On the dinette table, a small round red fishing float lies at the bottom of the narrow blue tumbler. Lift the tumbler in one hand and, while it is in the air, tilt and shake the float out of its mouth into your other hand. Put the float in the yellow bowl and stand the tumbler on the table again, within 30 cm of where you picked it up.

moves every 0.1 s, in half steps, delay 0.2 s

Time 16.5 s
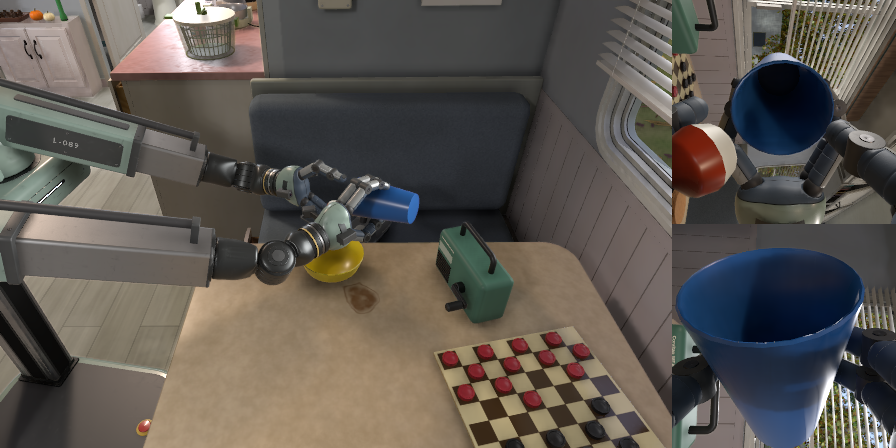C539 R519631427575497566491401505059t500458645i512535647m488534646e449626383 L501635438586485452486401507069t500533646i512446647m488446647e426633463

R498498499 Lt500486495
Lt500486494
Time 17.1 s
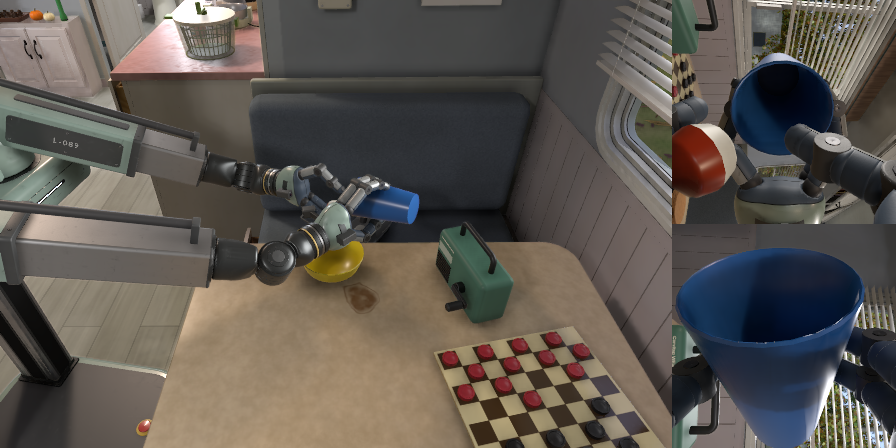C539 R519631427575496566491401505059t500458645i512535647m488534646e449627383 L501635438586485452486401507044t500507636i512446647m488446647e426633463

Lt500491495
R506496495503500505500 L501498498503500503500t500492496
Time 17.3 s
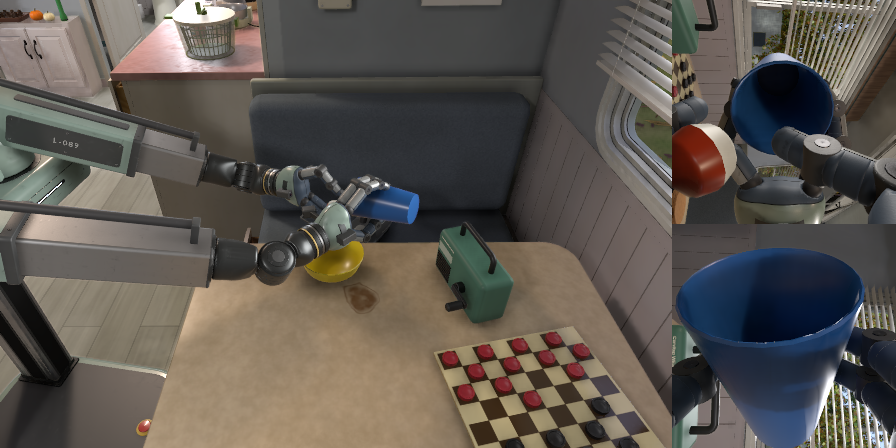C539 R519631427575496566491401505059t500458645i512535647m488534646e449627383 L501635438586485452486401507037t500501632i512446647m488446647e426633463

R516494488505500510500 L503500497505500510500t500493497
R527490475511502518500 L506502495511500520500t500493496
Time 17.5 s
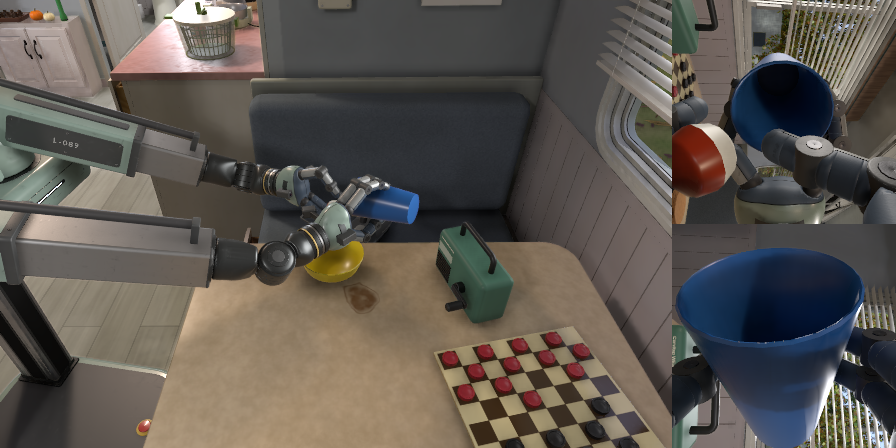C539 R519631427575496566491401505059t500458645i512535647m488534646e449627383 L501635438586485452487401507032t500495630i512446647m488446647e426633463

R531490459517502526500 L508504494516500528500t500493496
R529490446523504532500 L509506492520500536500t500493495
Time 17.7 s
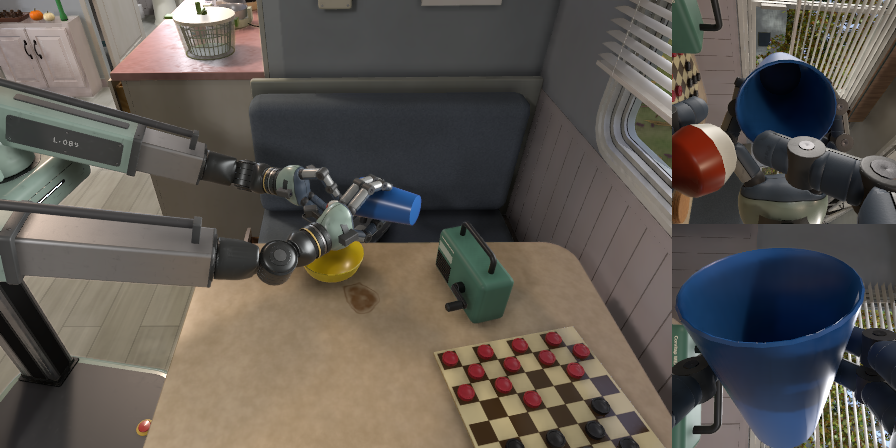C539 R520631426575498566494400503059t500458645i512535647m488534646e450626382 L501635438587488452490401506028t500491628i512446647m488446647e426632463

R523494434526504537500 L511508493523500541500t500493495
R510498426529504541500i500491498 L510510495524500543500t500493495
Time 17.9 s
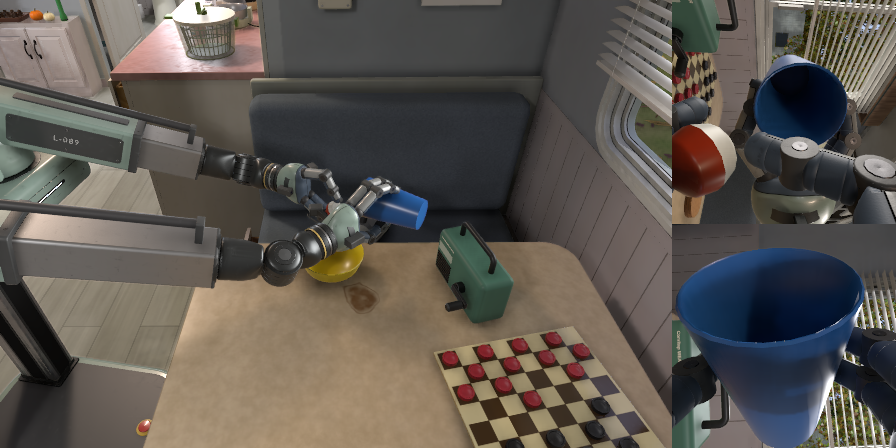C539 R523630423576500565502400498059t500458645i512535647m488534646e452624380 L502636437587498451498400501024t500487625i512446647m488446647e426629463

R500500420529504542500 L509512497524500543500t500493495
R488506417529504542500 L508516496526498544500t500493493
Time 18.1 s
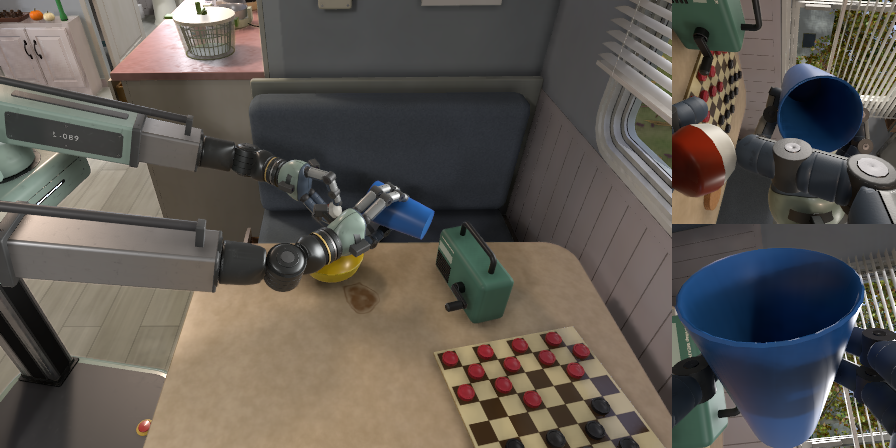C539 R525630417577504564513401490059t500458645i512535647m488534646e454622376 L503637437587511451510401495020t500483622i512446647m488446647e426624462

R478508416529504542500 L508518496526498544500t500493491
R469514417529504542500 L508520496526498546500t500492492i500502500m500503499
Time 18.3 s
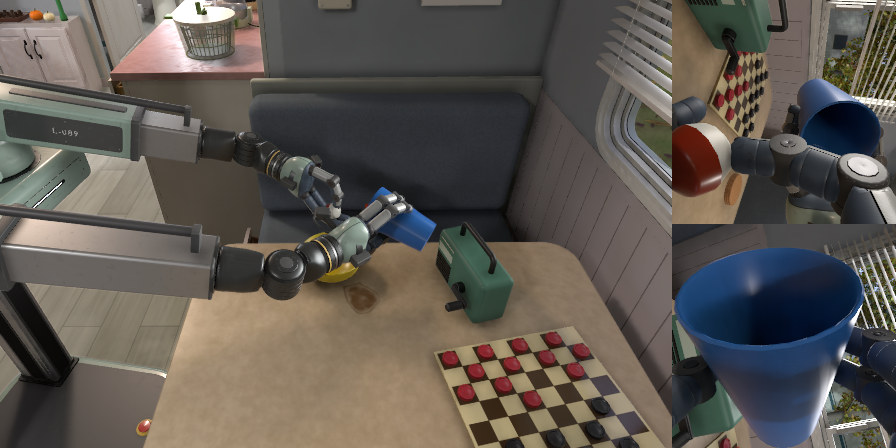C539 R525631411577508564524405482059t500458645i512535646m488533646e454621371 L504638436584525452522403488018t500480620i512445647m488445647e428618462

R462516415529504542500 L507522498526500546500i500504501m500504500
R452518418527504542500 L504526499526500546500t500495494i500507501m500507500
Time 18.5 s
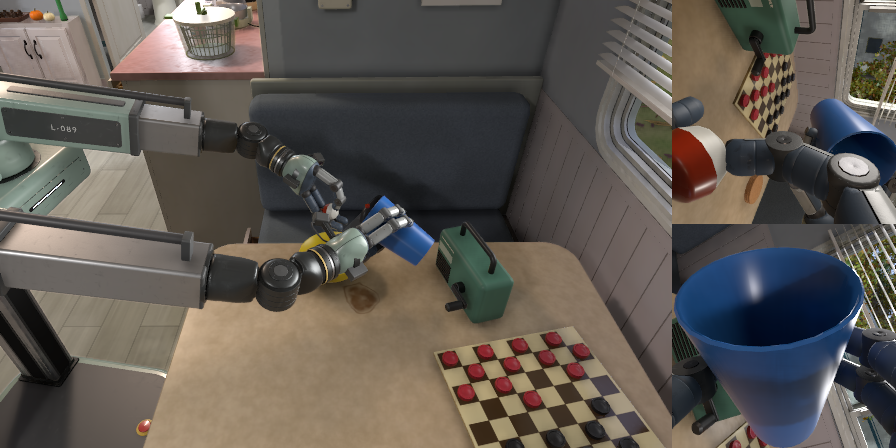C539 R523632404576511564535410474059t500458645i512535646m488533646e453619365 L504640436580538455533408481018t500479619i512444646m488443646e430613460

R446520418527504542500 L504530499526500546500t500497496i500508501
R437524420529504542500 L502532501526498544500
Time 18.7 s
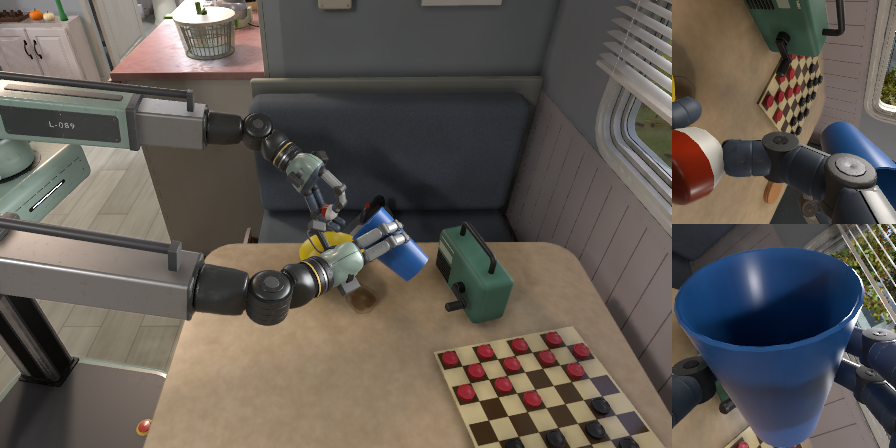C539 R520633397575515564545417467059t500458645i512535646m488533646e450618360 L505643436575551458545414475017t500477618i512443646m488443645e433608459

R432526422529504542500 L501534503526498544500
R424530426529504541500 L499538502526498544500
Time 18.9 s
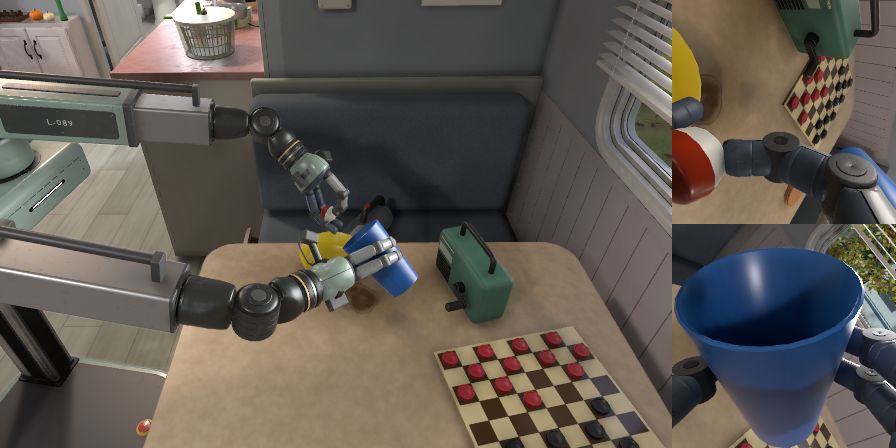C539 R515635390574519565554426460059t500458645i512535646m488533646e447618354 L505646436567563462555423469016t500478619i512444646m488444645e438604457

R419532429529504541500 L499540502526498546500
R412534433527504542500 L497544501526500546500
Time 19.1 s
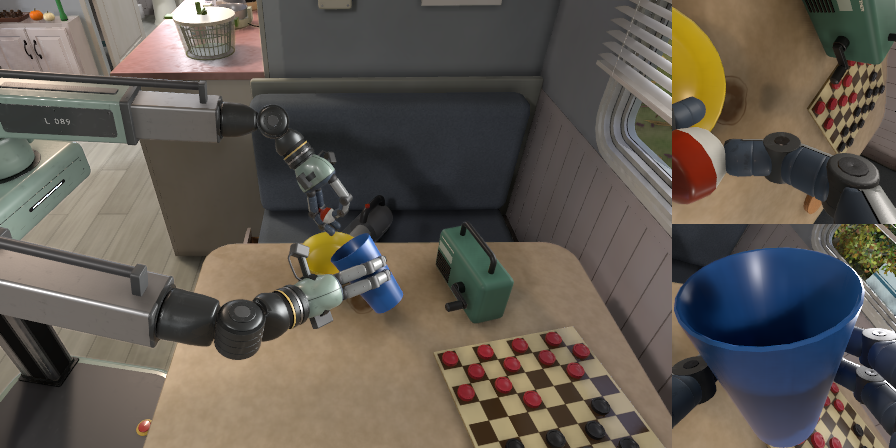C539 R510638384572523565562437454059t500458645i512535646m488533646e443618348 L505649436559574467564432464016t500478619i512445646m488445645e443602455

R407536435527504542500 L497550501526500546500
R401542440527504542500 L495560503526500544500
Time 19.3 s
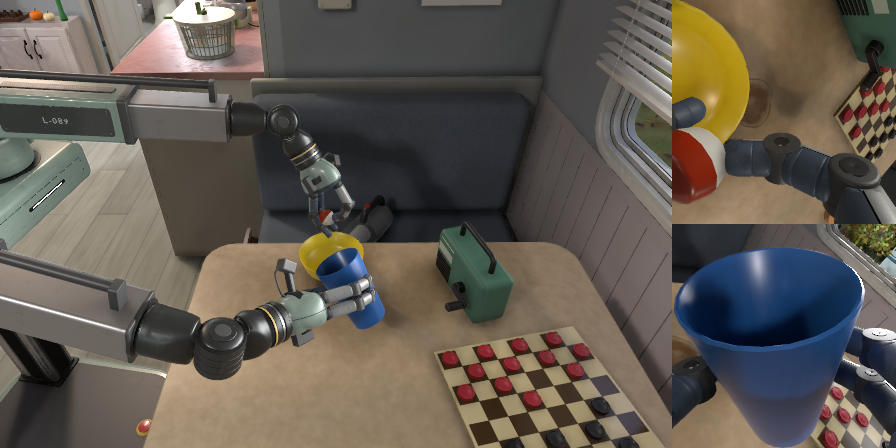C539 R503641378570525567568449448059t500458645i512535646m488533646e437619342 L504653436549583473572444460016t500478619i512445646m488445645e448600452

R398548443529504542500 L495572503524500543500
R396558449529504541500 L494582505520500538500
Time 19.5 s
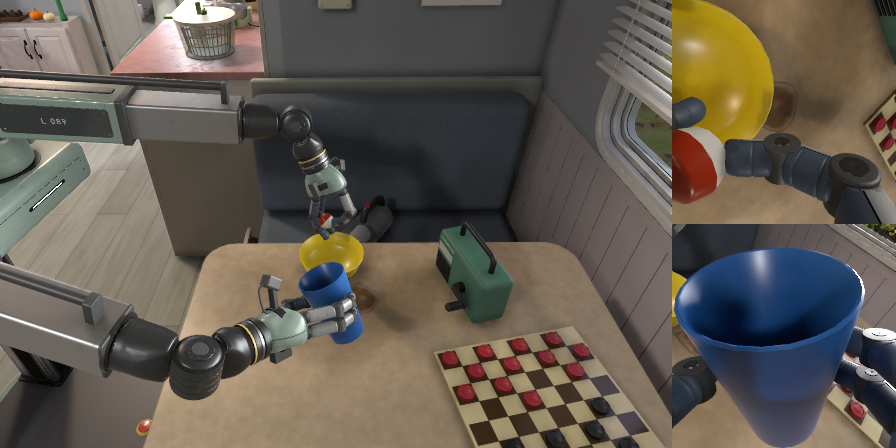C539 R495644372568529568573461444059t500458645i512535646m488533646e432619337 L504657436538590479579457456016t500478619i512445646m488445645e454600449

R395568455527504540500 L495588503516500528500
R408576467521502534500 L496582501511500518500
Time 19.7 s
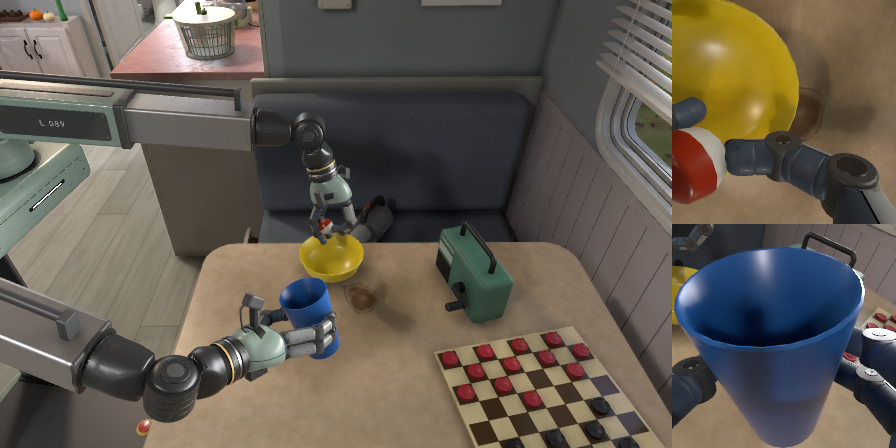C539 R487648368565531569576475440059t500458645i512535646m488533646e425621333 L503664437526595485583470454016t500478619i512446646m488445645e461602446

R426580477517502526500 L496574501
R452570487510500516500 L497556501503500505500
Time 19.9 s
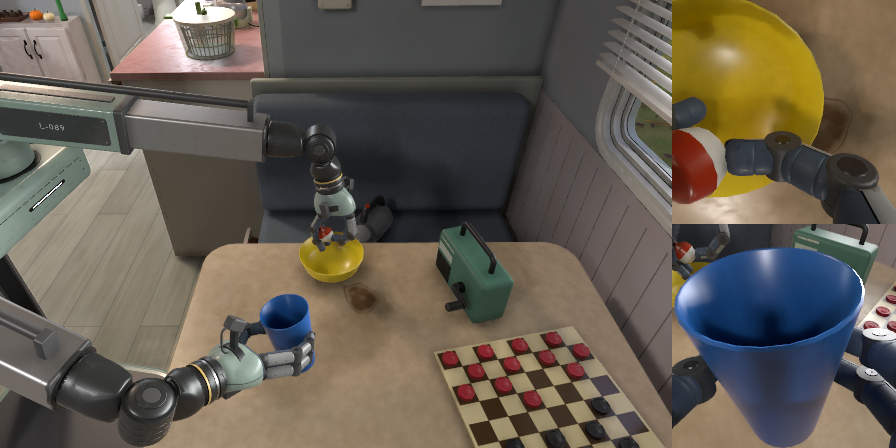C539 R478654364563532571577488437059t500458645i512535646m488533646e419625329 L503671437519598490585479452016t500478619i512446646m488445645e466606444

R471558493506500508500 L497542501
R486536498 L500522500
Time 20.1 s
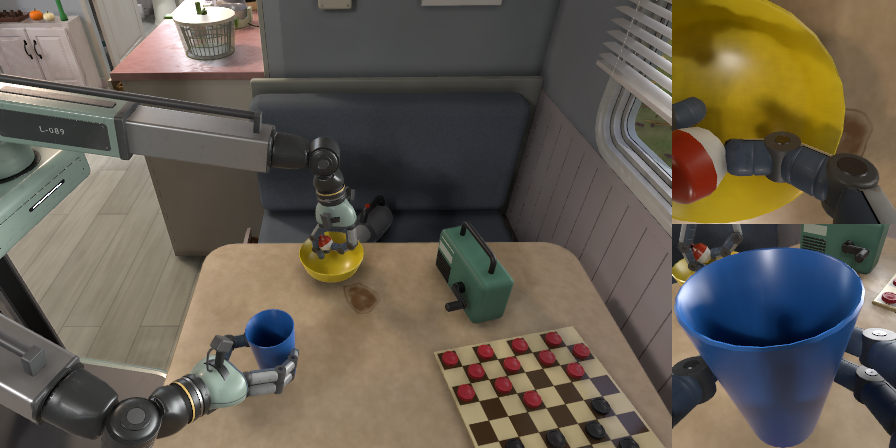C539 R472661362561533572577497437059t500458645i512535646m488533646e414629327 L502677437516598491586482452016t500478619i512446646m488445645e468612443

L500510500
L500502500
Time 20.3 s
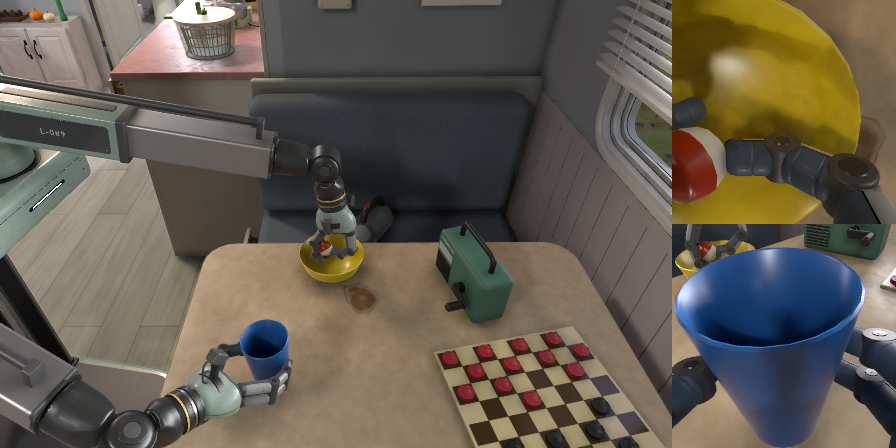C539 R470666362560533573577499437059t500458645i512535646m488533646e412634325 L502681437515598491586482452016t500478619i512446646m488445645e468615443

hold
hold
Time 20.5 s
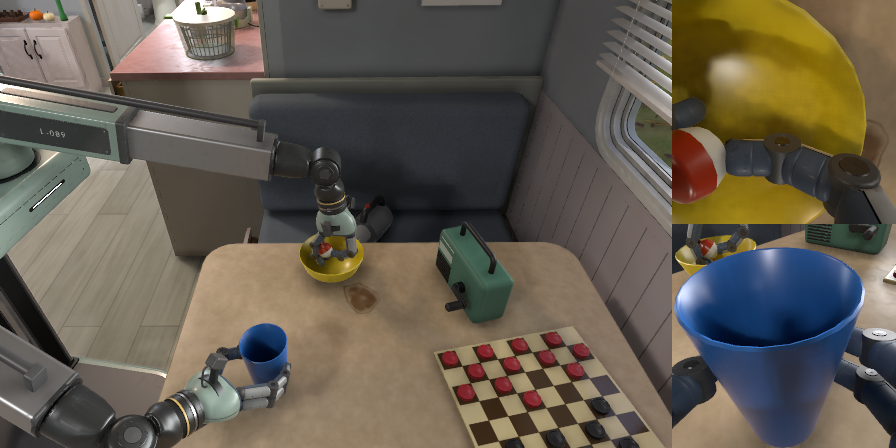C539 R469667362560533573577500437059t500458645i512535646m488533646e412636325 L502682437515598491586482452015t500478619i512446646m488445645e468616443

Lt500502504i500500501m500501501
Lt500509511
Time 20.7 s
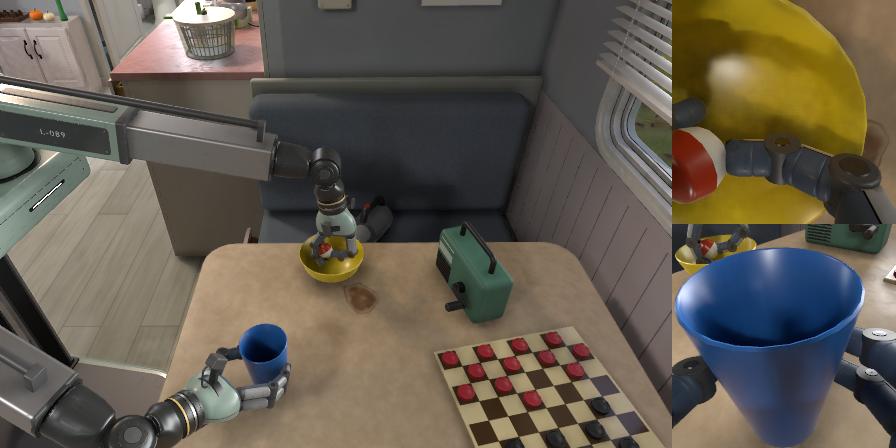C539 R469667362560534573577500437059t500458645i512535646m488533646e412636325 L502682437515598491586482452016t500478619i512446646m488445645e468617443

Lt500509511
Lt500510510i500502501m500501501
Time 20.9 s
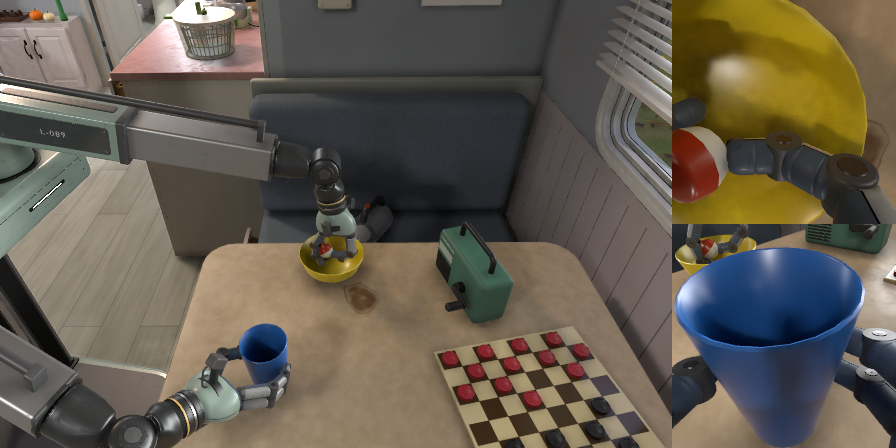C539 R469667362560534573577500437059t500458645i512535646m488533646e412636325 L502682437515598491586482452018t500479621i512445646m488445646e468617443

Lt500511510
Lt500508505i500501500
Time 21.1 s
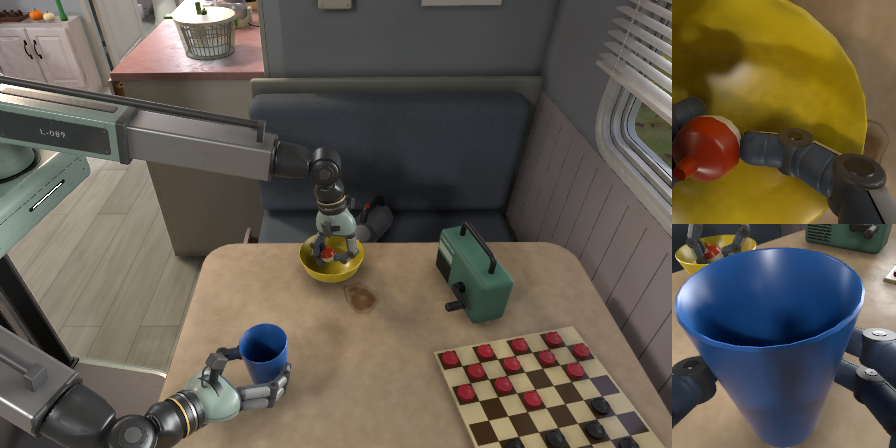C539 R469667362560534573577500437059t500458645i512535646m488533646e412636325 L502682437515598491586482452023t500486629i512445647m488445646e468617443

Lt500506502
Lt500506501
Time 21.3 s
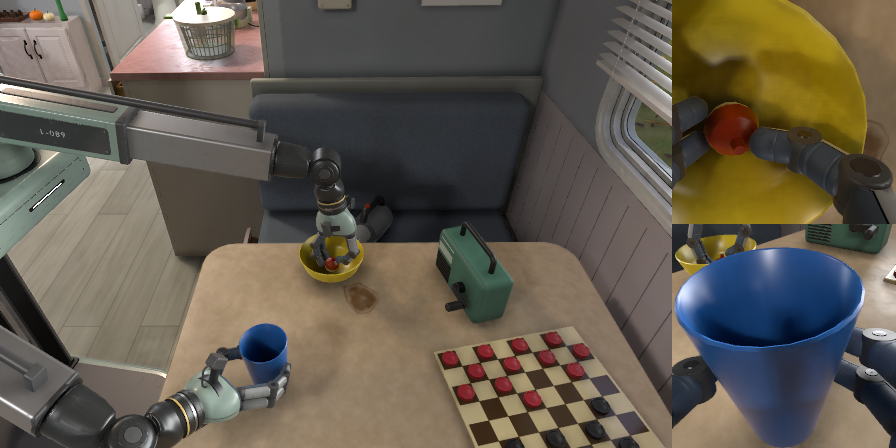C539 R469667362560534573577500437059t500458645i512535646m488533646e412636325 L502682437515598491586482452029t500492634i512446647m488445647e468617443

Lt500512507
Lt500508506
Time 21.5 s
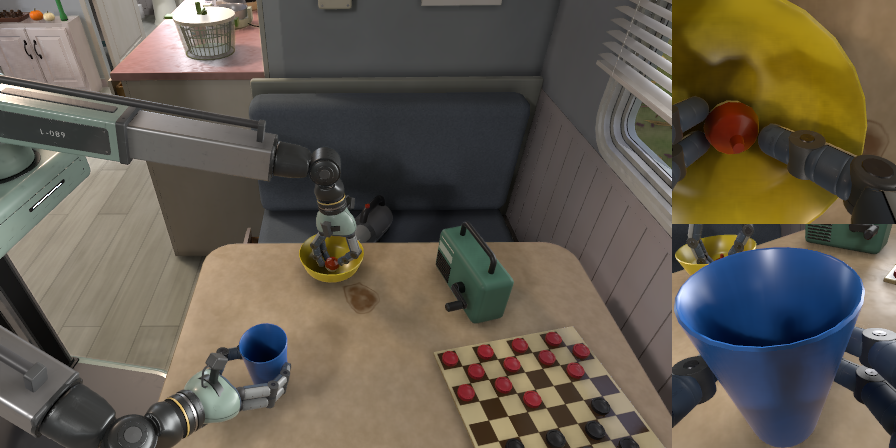C539 R469667362560534573577500437059t500458645i512535646m488533646e412636325 L502682437516598491586482452032t500495636i512447647m488445647e468617443

hold
Lt500504503
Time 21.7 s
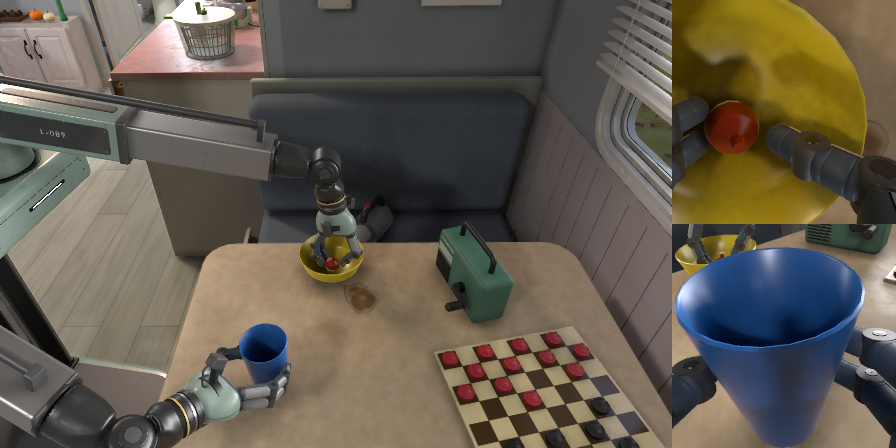C539 R469667362560534573577500437059t500458645i512535646m488533646e412636325 L502682437516598491586482452038t500501640i512446647m488445647e468617443

Lt500504503
hold
R500502500
R500508500
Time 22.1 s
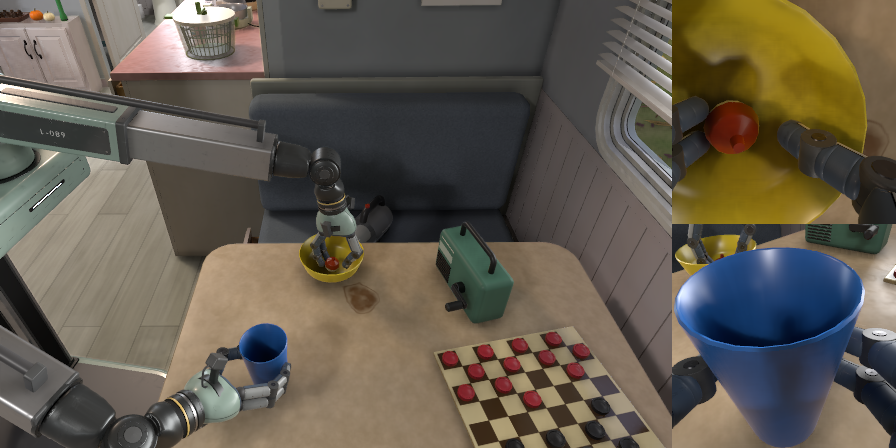C539 R469667362560534573577500437059t500458645i512535646m488533646e412636325 L502682437516598491586482452043t500506644i512446647m488445647e468617443

R500514500
R500518500 L500496500
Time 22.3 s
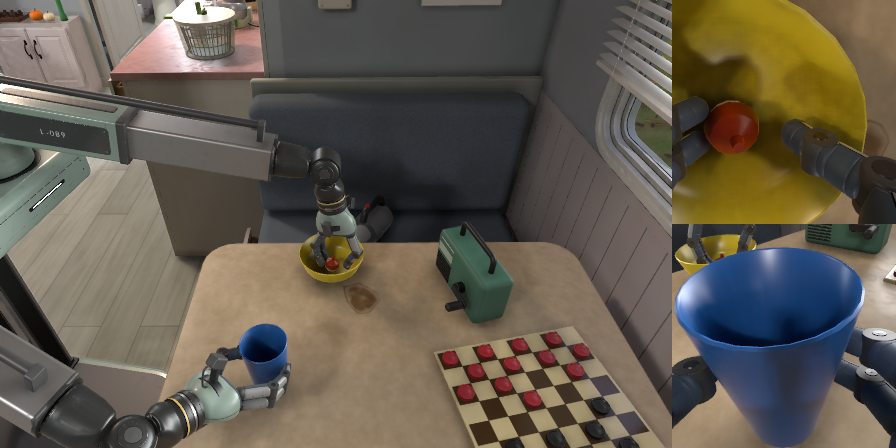C539 R469667362560534573577500437059t500458645i512535646m488533646e412636325 L502682437516598491586482452044t500507644i512446647m488445647e468617443

R498522499 L500482500
R498522499 L500462500
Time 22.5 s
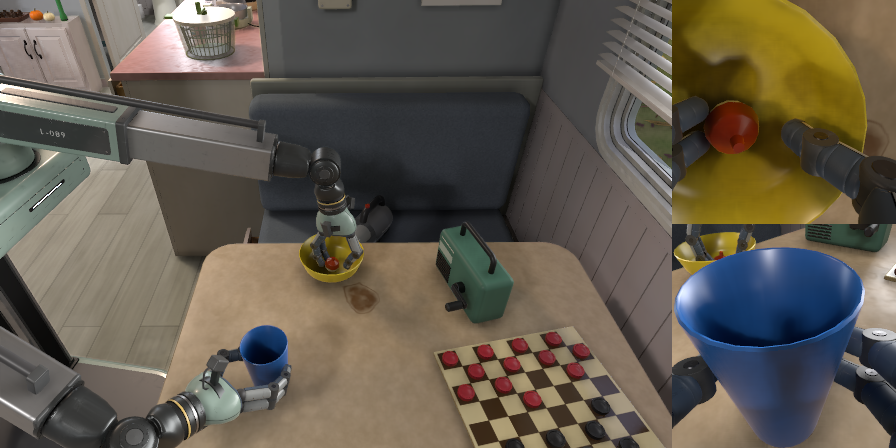C539 R470669362560534573577500437059t500458645i512535646m488533646e412637325 L502682437516598491586482452044t500507644i512446647m488445647e468617443

R500520500 L498432499
R500516500 L498404499
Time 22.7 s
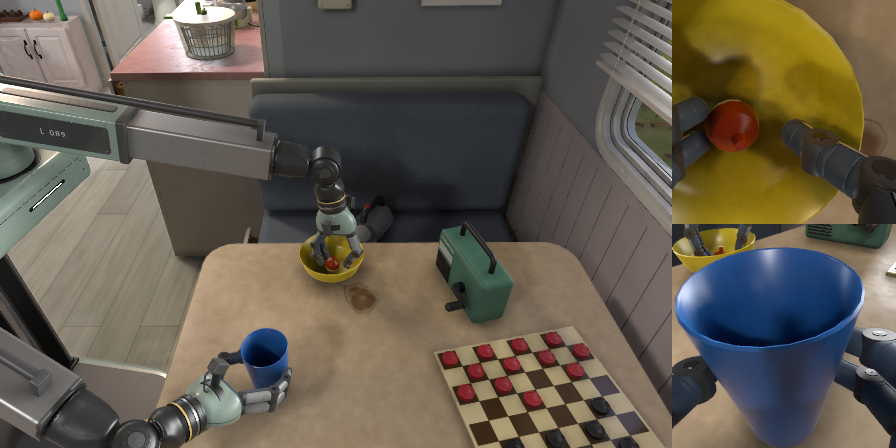C539 R469671362560534573577500437059t500458645i512535646m488533646e412638325 L502680437516598491586482452044t500507644i512446647m488445647e468616443

R500514500 L498388499
R497512501 L500388500
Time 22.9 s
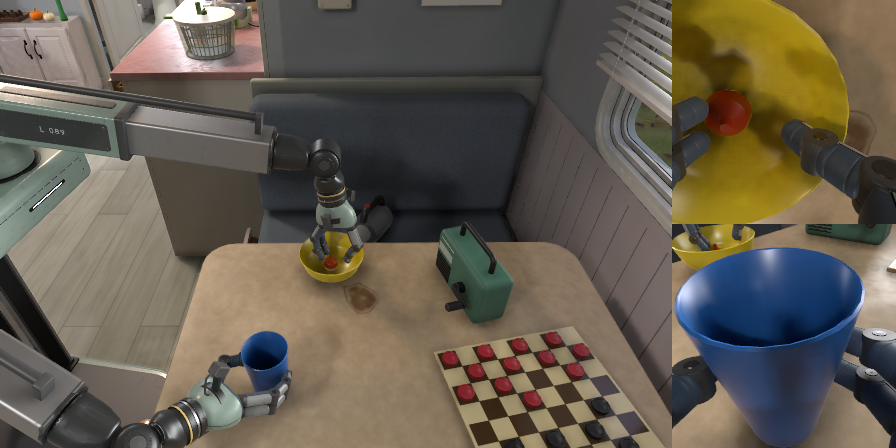C539 R470673362560534573577500437059t500458645i512535646m488533646e412640325 L502675437516598491586482452044t500507644i512446647m488445647e468612443

L500412500
L500446500
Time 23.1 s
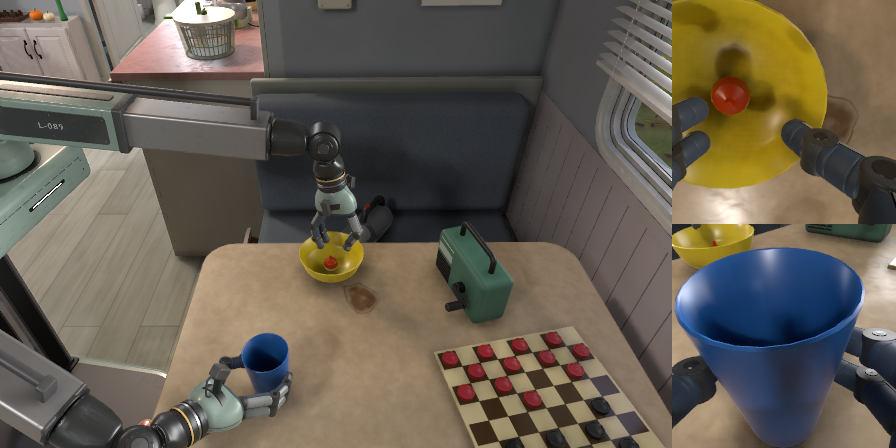C539 R470674362560534573577500437059t500458645i512535646m488533646e412641325 L502665437516598491586482452044t500507644i512446647m488445647e468605443

R500500500
hold
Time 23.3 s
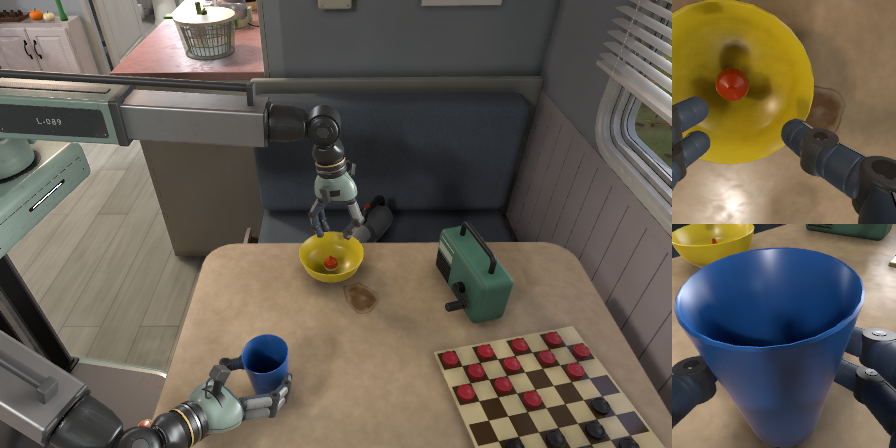C539 R469675362560534573577500437059t500458645i512535646m488533646e412642325 L502658437516598491586482452044t500507644i512446647m488445647e468598443

hold
hold
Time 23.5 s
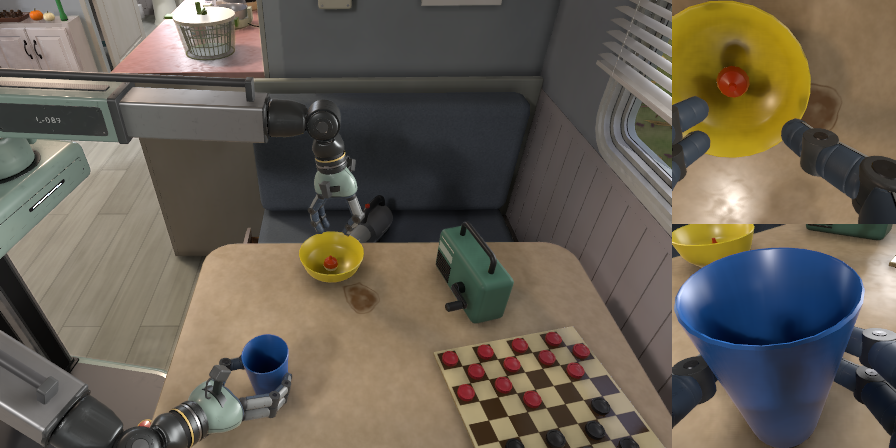C539 R469675362560534573577500437059t500458645i512535646m488533646e412642325 L502657437516598491586482452044t500507644i512446647m488445647e468595443

R500500500t500507499i500494499m500495499 Lt500515502i500516500m500517500
Rt500502500i500498500m500498500 Lt500537502i500504500m500505500
Rt500499500i500501500m500501500 Lt500550502i500490500m500491500
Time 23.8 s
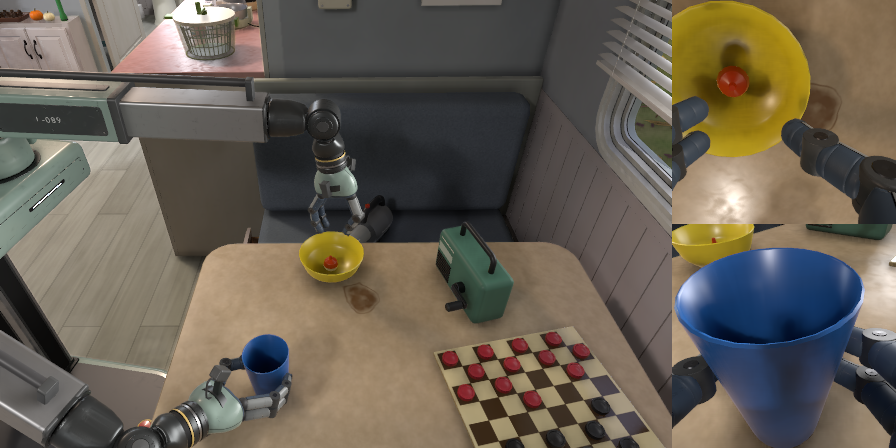C539 R469675362560534573577500437059t500458645i512535646m488533646e412642325 L502657437516598491586482452044t500507644i512447647m488446647e468595443

R499498497t500497500i500503500m500504500 Lt500553499i500472499m500472499
R495498494t500495500i500505500m500505500 Lt500537498i500476499m500476500
